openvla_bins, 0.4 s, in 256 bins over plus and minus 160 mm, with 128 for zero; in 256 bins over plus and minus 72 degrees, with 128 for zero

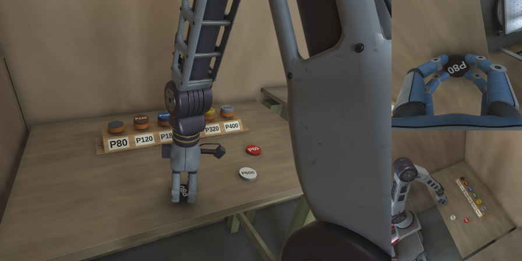R -31 150 621, -6 86 51, 3 51 -86, 30, tips 19 -23 146, 18 23 145, -18 22 145, -18 -23 145. Camera 465, 6 -86 -50

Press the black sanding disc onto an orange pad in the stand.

101 67 128 126 152 142 30 128 128 128 128 128 128 128 128 128 128 128 128
